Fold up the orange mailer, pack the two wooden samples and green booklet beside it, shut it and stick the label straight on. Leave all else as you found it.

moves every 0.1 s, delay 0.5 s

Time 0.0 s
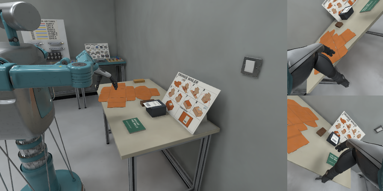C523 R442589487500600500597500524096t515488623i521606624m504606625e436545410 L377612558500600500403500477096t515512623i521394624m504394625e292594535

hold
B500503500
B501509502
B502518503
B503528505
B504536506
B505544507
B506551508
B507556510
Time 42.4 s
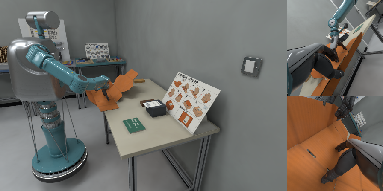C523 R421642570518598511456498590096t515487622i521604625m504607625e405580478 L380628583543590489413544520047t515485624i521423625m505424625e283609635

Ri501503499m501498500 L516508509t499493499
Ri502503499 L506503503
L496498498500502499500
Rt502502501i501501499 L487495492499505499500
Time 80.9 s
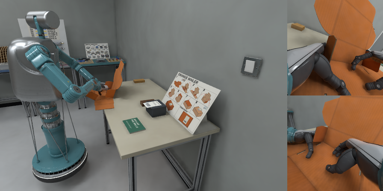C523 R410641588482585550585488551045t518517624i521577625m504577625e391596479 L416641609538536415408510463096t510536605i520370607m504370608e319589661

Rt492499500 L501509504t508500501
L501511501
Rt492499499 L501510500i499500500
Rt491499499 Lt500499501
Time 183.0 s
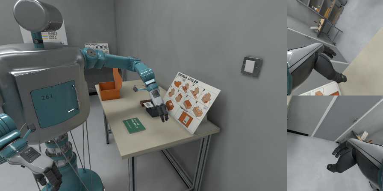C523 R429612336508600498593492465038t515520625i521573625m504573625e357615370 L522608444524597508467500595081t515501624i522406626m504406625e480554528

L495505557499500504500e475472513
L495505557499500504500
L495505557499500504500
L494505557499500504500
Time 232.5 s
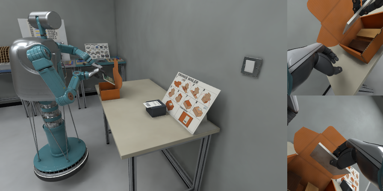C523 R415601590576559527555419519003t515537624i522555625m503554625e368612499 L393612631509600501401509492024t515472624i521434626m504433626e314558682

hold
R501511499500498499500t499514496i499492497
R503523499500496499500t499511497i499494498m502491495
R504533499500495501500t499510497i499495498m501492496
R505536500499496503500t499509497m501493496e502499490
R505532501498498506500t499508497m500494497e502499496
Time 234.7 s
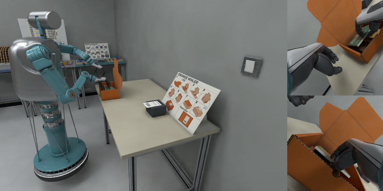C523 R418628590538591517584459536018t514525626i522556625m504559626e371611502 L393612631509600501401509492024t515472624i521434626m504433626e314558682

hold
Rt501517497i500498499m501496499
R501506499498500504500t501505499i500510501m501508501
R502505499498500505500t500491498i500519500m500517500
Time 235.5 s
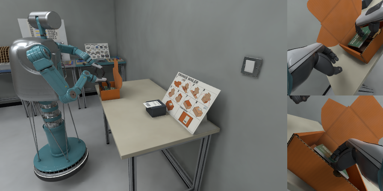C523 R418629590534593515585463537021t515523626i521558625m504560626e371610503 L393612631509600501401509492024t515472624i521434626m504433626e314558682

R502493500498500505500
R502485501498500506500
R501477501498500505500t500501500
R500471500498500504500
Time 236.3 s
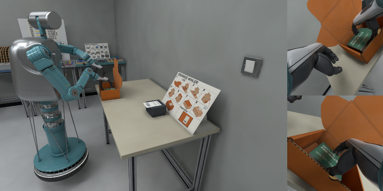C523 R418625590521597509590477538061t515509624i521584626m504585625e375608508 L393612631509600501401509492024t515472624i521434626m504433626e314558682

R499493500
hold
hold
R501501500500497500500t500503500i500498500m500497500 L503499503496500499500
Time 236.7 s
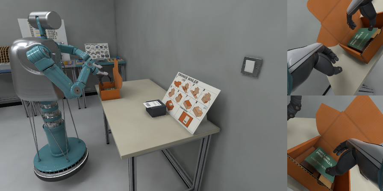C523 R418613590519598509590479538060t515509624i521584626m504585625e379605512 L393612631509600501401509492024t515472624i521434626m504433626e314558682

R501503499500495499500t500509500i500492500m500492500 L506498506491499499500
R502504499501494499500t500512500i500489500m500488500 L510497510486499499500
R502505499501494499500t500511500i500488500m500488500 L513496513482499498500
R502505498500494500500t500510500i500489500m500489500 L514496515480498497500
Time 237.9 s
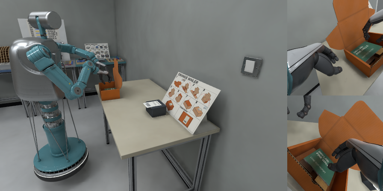C523 R419614590519597513583477551028t515525624i521567626m504568625e381606505 L402609638513590459401508485024t515472624i521434626m504433626e306554683

R501504499501493499500t500497501m500501500 L514497513480498497500
R502504499501493500500 L514498512480498497500
R502505498501494500500 L513498512480498497500
R502505499501494499500 L514498512480498497500e513529487
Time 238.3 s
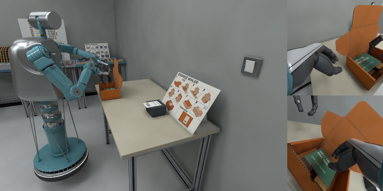C523 R420616589519597515577476559019t515530623i521563624m504566625e381605501 L409607644518572433402506480024t515472624i521434626m504433626e308558683

R502505499500494499500 L514499508481498497500e514531484
R502504499500494499500 L517500490484499498500e515530482
R502504498501494499500 L519500473488499499500e514523484
R502504498501494500500 L517500466
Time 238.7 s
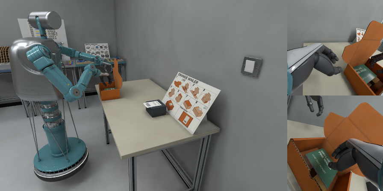C523 R421618589518597518570474566024t515527624i521566625m504567625e382605497 L415605649523549416403503476024t515472624i521434626m504433626e311568679

R502505499500495500500 L512499471
R501508500500497500500 L506499483
R499513500
R499520500
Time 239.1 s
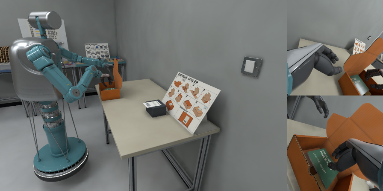C523 R421620588518596520565473571025t515527624i521566625m504567625e384604493 L421604647525529408403501474024t515472624i521434626m504433626e317580672

R500524500 L500500500499500500500
R500521500
R500514500 L500500500500500500500
R500507500
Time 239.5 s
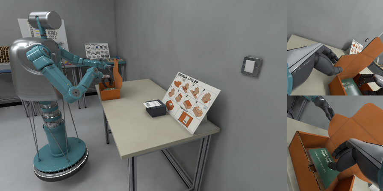C523 R422623588517596522560473575025t515527624i521566625m504567625e384604491 L425604638526526407404500473024t515472624i521434626m504433626e319581671

hold
L500501500
hold
hold
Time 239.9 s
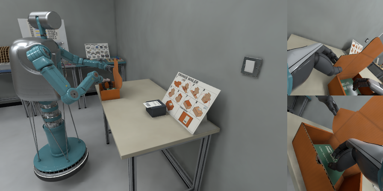C523 R422631588517596522560472575024t515527624i521566625m504567625e381606490 L425604637526526407404500473024t515472624i521434626m504433626e319581671

L492500497500499500500
L482501492500497500500
Rt500498501 L473501483500494500500
L469500474500491500500
L474500464500489500500
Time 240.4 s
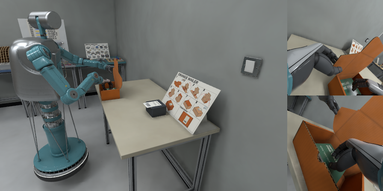C523 R422631588517596522560473575024t515528624i521566625m504567625e381606490 L425604637526526407404500473024t515472624i521434626m504433626e319581671

L483500457499489500500m500502499
L495499455499488500500i501502499e510488506
L506499458500487500500e526493502
L515500463500486500500e534503494
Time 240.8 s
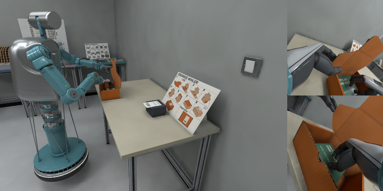C523 R422631588517596522560473575024t515528624i521566625m504567625e381606490 L414604629536527410407500463025t515472624i521433626m504432626e307580674

L522501468500485500500i500503500
Rt501497500 L530501476500485500500
L535501482501485501500
Rt501497501 L533501490501488501500i500499501
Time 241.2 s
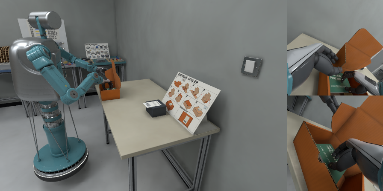C523 R422631588517596522560473575024t514528624i521566625m504567625e381606490 L413604615550526417415500448025t516473625i521433625m504434625e308576676

Rt501496501 L526500495500491500500i500498501
L515500498i500498500m500499501
Rt501495501 Lm500498501
hold
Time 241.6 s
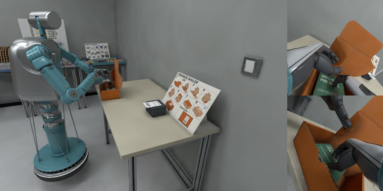C523 R422631588517596522560473575023t515529624i521566625m504567625e381606490 L424604605567526430428500431023t516473625i521436625m504434625e323582669

Rt501494501
hold
Lm500498501
Rt502493501
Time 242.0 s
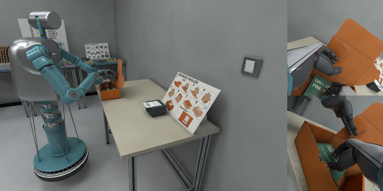C523 R422631588517596522560472575023t515529624i521566625m504567625e381606490 L431604604572526436434500425024t516473625i521434625m504435625e329584665

Rt502493502 Lm500497501
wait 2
Rt501493501 Lm500498500
Rt501492501
hold
L499500500
L490500499
Rt501492501 L478500498
L462501497
L453501495500500500500
Rt501492501 L458500495m500501500
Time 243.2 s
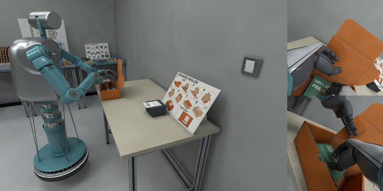C523 R422631588517596522560472575023t515528624i521566625m504567625e381606490 L431604604572526436434500425024t516473624i522434625m504434625e329584665

L469500496
L483500497
Lm500501500
hold
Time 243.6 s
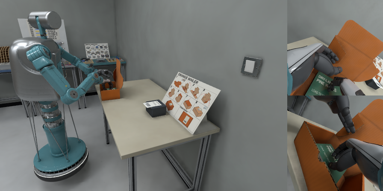C523 R422631588517596522560472575024t515528624i521566625m504567625e381606490 L420604603572526436434500425025t516473624i521434625m504432626e320585668

Rt501492502
hold
hold
hold
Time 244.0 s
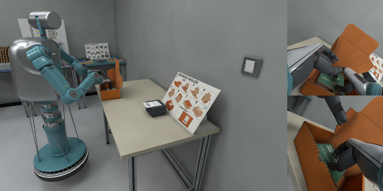C523 R422631588517596522560472575025t515527624i521566625m504567625e381606490 L409604601573526436434500425025t516473624i521434625m504433626e314585669

R493494498502501499500t500493501
R488483497504501496500
R486472493509500492500t500499500
R485469487513497490500t500505499e488502471
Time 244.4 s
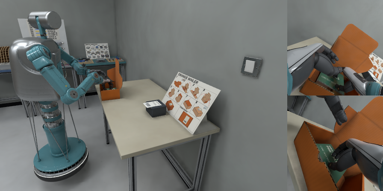C523 R422631588517596522560472575025t516527625i521566625m504567625e381606490 L409604601572526436434500425024t516473624i521434625m504434626e314585669

R480470475514494490500e486498455
R477473464511492491500t499505499e486491445 L499500500
R483478455505491496500e498477439 L491499500
R491482449498491501500e511461438 L483498499
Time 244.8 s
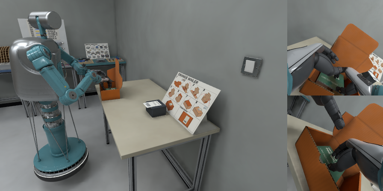C523 R418624587523593528559464573031t516521626i521566625m504567625e378607487 L409604601572526436434500425024t516473624i521434625m504434626e314585669

R499486445494492505500e517447438 L479498499
R503488447493493508500 L480497499
R508492462499496512500 L487499500
R512497480505501516500
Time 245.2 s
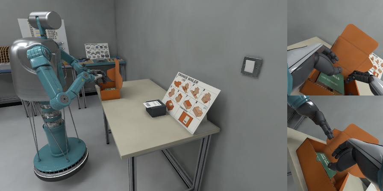C523 R410612571528585544545448572025t515527625i521566625m504567625e374603466 L406603601572526436434500425024t516473624i521434625m504434626e314585670

R516500492509504517500
R516501495510505517500
R515501496510505517500
R514501496510504517500
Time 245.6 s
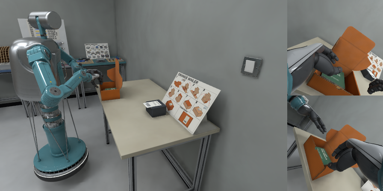C523 R411608554516590541544456578025t515527625i521566625m504567625e379582444 L400602601572526436434500425024t516473624i521434625m504434626e309584671

R514502496510504516500
R514502496510505516500
R514502496510505517500
R514502496510505517500
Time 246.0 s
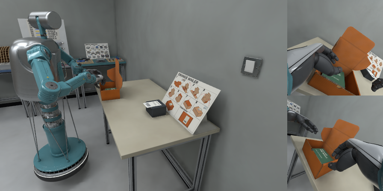C523 R416608552497585553560459569025t515527625i521566625m504567625e380576441 L400603601572526436434500425024t516473624i521434625m504434626e308584671

R514502496510505516500
R513502496511505517500
R513502496511505517500
R513502497510505517500
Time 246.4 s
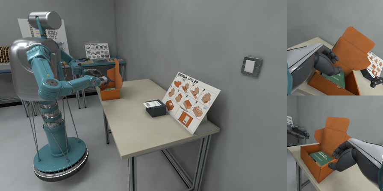C523 R421608550481574565573466560025t515527625i521566625m504567625e383572440 L400603601572526436434500425024t516473624i521434625m504434626e308584671

R513502497510505517500
R513502497510505517500
R514502495510505516500
R519501493510504515500
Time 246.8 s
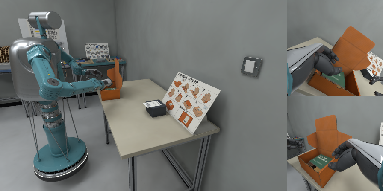C523 R427609549469555578585478548025t515527625i521566625m504567625e382575441 L400603601572526436434500425024t516473624i521434625m504434626e308584671

R532496488508503512500
R545491484504502508500
R553489485
R552491493500501501500
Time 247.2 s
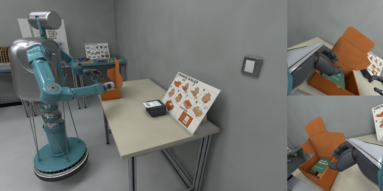C523 R432608548465537586591492541025t515527625i521566625m504567625e379583444 L400603601572526436434500425024t516473624i521434625m504434626e308584671

R534495515
R514498536
R499500540e511502518
R493500531e505501510
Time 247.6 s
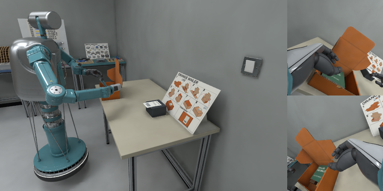C523 R449605542463526589592500538025t515527625i521566625m504567625e385585452 L400603601572526436434500425024t516473624i521434625m504434626e308584671

R494500517e502501504
Re500501501
hold
L500499500
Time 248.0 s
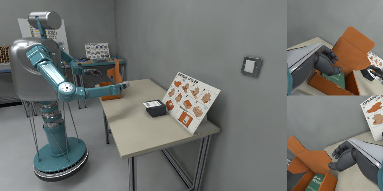C523 R457604555463526589592501538024t515527625i521566625m504567625e393586462 L400603601572526436434500425024t516473624i521434625m504434626e308584671

hold
L500499499
L501496497500501498500
L502490492499504495500
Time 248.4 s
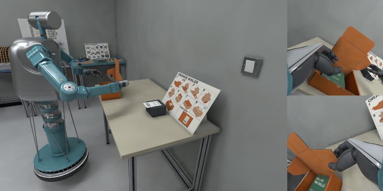C523 R456604557464526589593501538024t515527625i521566625m504567625e393586463 L400603601572526436434500425024t516473624i521434625m504434626e308584671

L503483487499507491500
L502476481499510488500
L500471475499513485500
L496467470500516482500
L492466466502519481500
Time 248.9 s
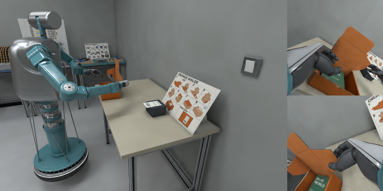C523 R456604557464526589593501538024t515527625i521566625m504567625e393586463 L400601599572523434432501427024t516473624i521434625m504434626e309584671

L487468462504522480500
L481473460507524480500e506506495
L477481459511525481500e505507494
L475492460516524482500e506507493
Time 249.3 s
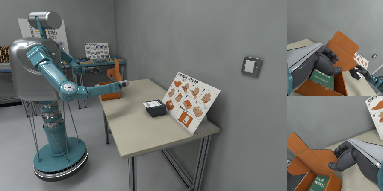C523 R456604557464526589593501538024t515527625i521566625m504567625e393586463 L400588589562509422422517440024t516473624i521434625m504434626e311585670

L476504464521523484500e507506493
L480515469525520487500e508506493
L486525476528515489500e509506493
L494533483531511491500e510506492
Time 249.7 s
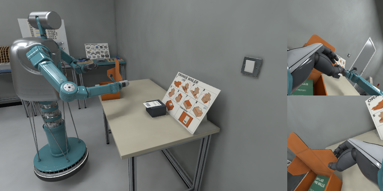C523 R456604557464526589593501538024t515527625i521566625m504567625e393587463 L393578574539503408415541466024t516473624i521434625m504434626e314587668

L505538493532505494500e510505492
L515538503532499496500e510505492
L524536514531493496500e509505492
L531531523530487497500e508505492
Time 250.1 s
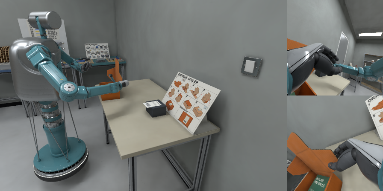C523 R456604557464526589593501538024t515527625i521566625m504567625e393586463 L382583559511532406424564513024t516473624i521434625m504434626e317590665

L534524529527483497500e508505491
L535517533523480497500e508505492
L533511536519479497500e507505492
R500500500 L530504536516479497500e506504492
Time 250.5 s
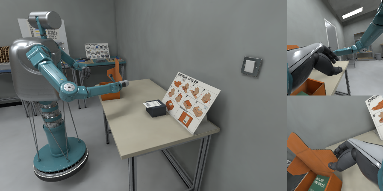C523 R456604557464526589593501538024t515527625i521566625m504567625e393586463 L386599559512566426428557540024t516473624i521434625m504434626e321593661

L525500533513481497500e505504493
L520498530510483497500e504503494
L515497524507485497500e503503495
L510497518505489498500
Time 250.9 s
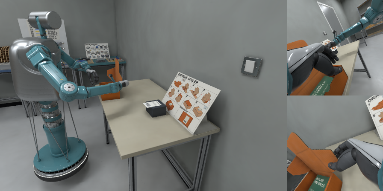C523 R456604557464526589593501538024t515527625i521566625m504567625e393587463 L401609573529587460420545539024t516473624i521434625m504434626e324594658

L506498511503493499500
hold
L500500501
hold
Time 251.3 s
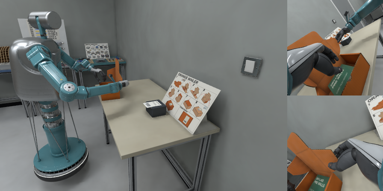C523 R456604557464526589593501538024t515527625i521566625m504567625e393586463 L411609588540590484413543524024t516473624i521434625m504434626e326595656

hold
hold
L505507500501501503500
L511515501502502506500
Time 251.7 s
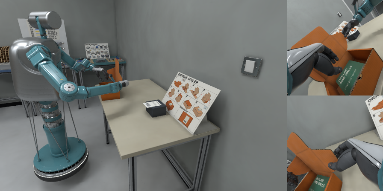C523 R456604557464526589593501538024t515527625i521566625m504567625e393586463 L413608592543590491412544518024t516473624i521434625m504434626e326596655

L517525502503502509500
L520534503503502511500
L515540502502502509500
L507540501501501505500
L502531500
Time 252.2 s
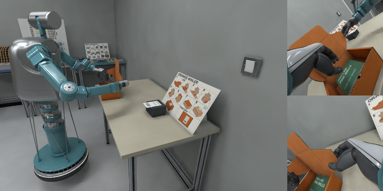C523 R456604557464526589593501538024t515527625i521566625m504567625e393586463 L416612592537592492410538521024t516473624i521434625m504434626e328595655

L500520500
L500510501
hold
Lt500501500
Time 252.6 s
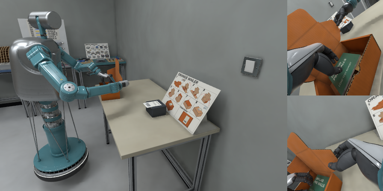C523 R456604557464526589593501538024t515527625i521566625m504567625e393586463 L421627593527596494407528523024t516473624i521434625m504434626e332596652

hold
Lt499502501
hold
Re496509506 Lt499503501
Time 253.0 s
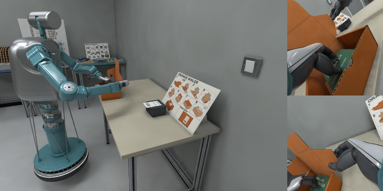C523 R456604557464526589593500538024t515527625i521566625m504567625e393586463 L421631593527596493407528523023t515471624i521434625m504434626e331597651

Re492516510
R501501500500500500500e491517512
Re492516513 Lt500504501
R497501499e490514509
R488501496e486510496
R477500493500503500500e480505481 Lt499504501
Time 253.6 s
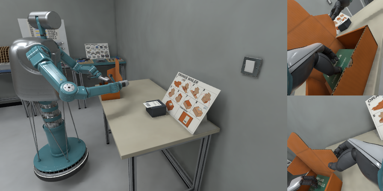C523 R456604557464526589593501538024t515527625i521566625m504567625e391590465 L421631593527596493407528523023t515471624i521434625m504434626e331597651

R466500494500507500500e472502467
R459499500500509500500
R462499508500508500500m500499500 Lt499504501
R469499514501508500500i500499500
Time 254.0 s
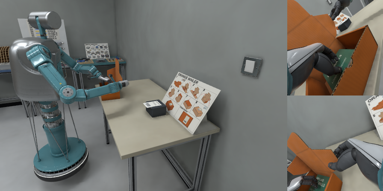C523 R454604557464526589593500538025t515527625i521566625m504567625e387595468 L421631593527596493407528523023t516472624i521434625m504434626e331597651

R472499520501507500500m500498501 Lt500505501
R476499526501508500500
R482499529501509500500i501497500m500499500
R489500532500512501500
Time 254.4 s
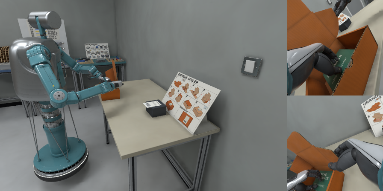C523 R440604556475527593596500526026t515527625i521567625m504568625e377594455 L421631593527596493407528523023t515472624i521434625m504434626e331597651

R496501535500514501500i501496500 Lt500505500
R505502537500516501500e468528570
R514502537499517500500i500499500m500501500e480516566
R518502533499515500500i500501500e492508556
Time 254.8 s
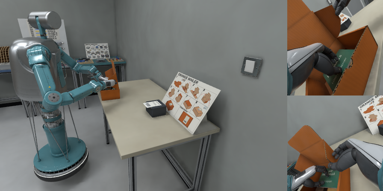C523 R430603565486525596599499514025t515527625i521568626m504566626e367603460 L421631593527596493407528523024t515472624i521434625m504434626e331597651

R519502525499512501500i499502500e500502542
R515502516499508501500i499502500e503500526 Lt500506502
R508502508e502499513
Ri500501500
